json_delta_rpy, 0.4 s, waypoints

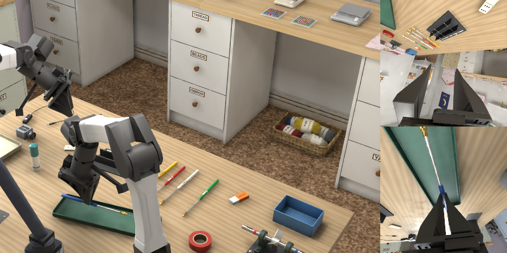R 201 5 857, -8 25 -97, -99 -16 4, 8. L 383 199 991, 38 -66 -64, 82 56 -10, 50. Camera -815 -812 1978, 74 37 -56, 47 -88 3

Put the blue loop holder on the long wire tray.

{"right": {"position": {"x": 4.3, "y": 1.7, "z": -19.3}, "rotation": {"roll": -2.4, "pitch": -1.2, "yaw": 1.6}, "grip": 0.00}, "left": {"position": {"x": -0.1, "y": -0.1, "z": -0.1}}}
